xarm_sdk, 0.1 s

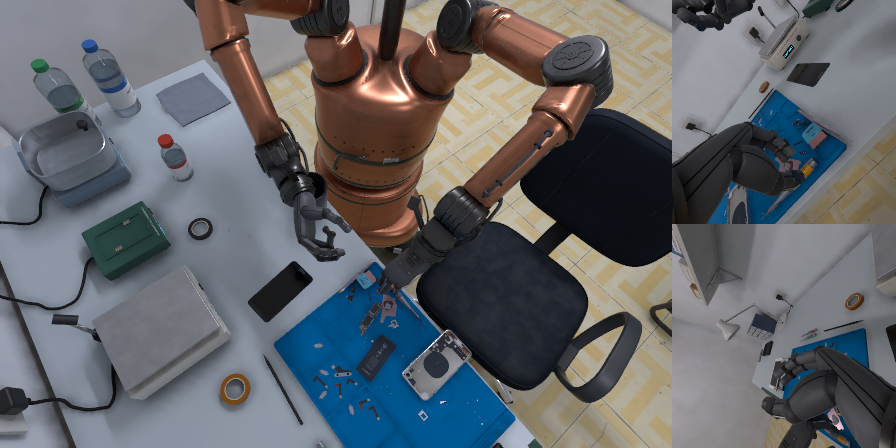R 602 -51 223, 36 89 27, 86 -21 -46, 27, tips 13 20 104, 20 59 105, 5 59 105, -9 34 56. L 593 62 45, 0 0 -100, -72 69 0, 20, tips 13 -23 105, 20 -55 105, 5 -56 105, -9 -34 55. Camera 874 -42 793, -47 -3 -88, -13 99 3
right.set_servo_cartesian([601.6, -51.1, 222.8, -59.6, -57.9, -48.5])
right.set_gripper_position(281)
right.move_thumb(12.6, 19.6, 104.4)
right.move_index(19.8, 58.6, 105.4)
right.move_middle(5.1, 58.9, 105.0)
right.move_ring(-8.5, 33.8, 56.0)
left.set_servo_cartesian([593.0, 61.9, 44.5, -179.8, -0.1, -133.9])
left.set_gripper_position(212)
left.move_thumb(12.8, -22.8, 104.8)
left.move_index(19.8, -55.2, 105.4)
left.move_middle(5.2, -55.9, 105.0)
left.move_ring(-8.7, -33.8, 55.3)

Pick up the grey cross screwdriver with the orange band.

right.set_servo_cartesian([601.5, -51.2, 222.8, -59.5, -57.8, -48.6])
right.set_gripper_position(288)
right.move_thumb(12.7, 19.1, 104.7)
right.move_index(19.8, 58.8, 105.5)
right.move_middle(5.1, 59.3, 105.5)
right.move_ring(-8.5, 33.1, 55.5)
left.set_servo_cartesian([591.1, 62.6, 29.6, -179.8, -0.1, -134.0])
left.set_gripper_position(209)
left.move_thumb(12.7, -22.9, 104.8)
left.move_index(19.8, -55.4, 105.5)
left.move_middle(5.2, -56.4, 105.5)
left.move_ring(-8.7, -33.4, 55.7)
